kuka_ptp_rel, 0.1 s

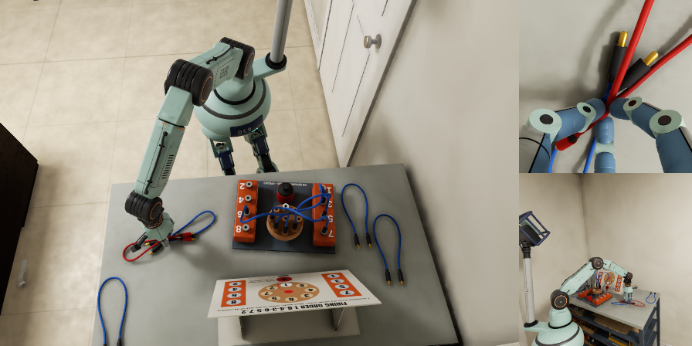R joints 48 46 74 7 55 129, 394 -454 43, 0 0 -100, -100 1 0, 7, tips 0 -9 147, 10 7 148, -12 6 148. Torso joints 272. Base. Camera 906 -359 1213, -44 21 -87, 44 90 0

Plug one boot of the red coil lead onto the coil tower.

PTP_REL {A1 -0.45, A2 0.95, A3 -3.15, A4 -0.20, A5 2.17, A6 4.96}
GRIP(3.1)
